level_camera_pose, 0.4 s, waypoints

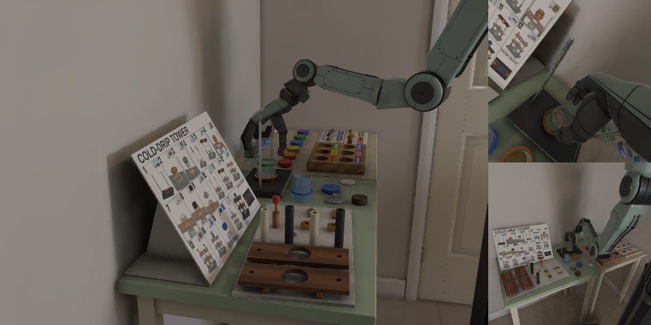R 61 415 1426, 1 100 -2, -100 1 8, 69, tips 19 12 149, 31 100 150, 8 100 150, -14 48 80. Base. Camera 529, 0 30 95, 100 1 0
R515604607501600498400501508069t500500500i500500500m500500500r500500500 B500500500

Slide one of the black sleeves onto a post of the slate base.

R517588605499600494402500518051t500510500i500490500m500490500
